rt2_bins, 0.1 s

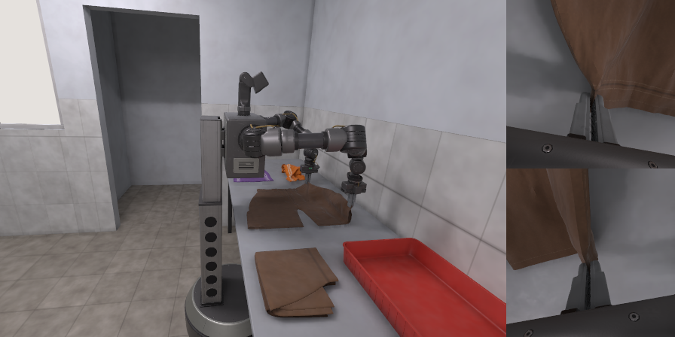R 590 -186 110, 1 0 -100, 100 0 1, 3. L 532 255 66, 0 0 -100, -100 0 0, 4. Base. Camera -98 -1209 638, 16 94 -30, 99 -16 4

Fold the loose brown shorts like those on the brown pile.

0 119 128 133 128 128 128 251 126 128 131 128 128 128 249 128 128 128
